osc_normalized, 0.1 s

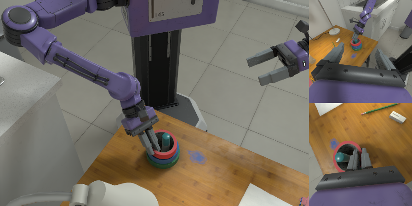R 536 -200 75, 60 24 -76, 37 -93 0, 13. L 500 113 287, -11 -92 -38, -94 21 -25, 94. Camera 1023 -336 887, -62 18 -76, 28 96 0

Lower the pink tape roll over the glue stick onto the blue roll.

[0.006, -0.002, -0.001, -0.001, 0.001, -0.012, 0.41, 0.000, 0.000, 0.000, 0.000, 0.000, 0.000, -1.00]
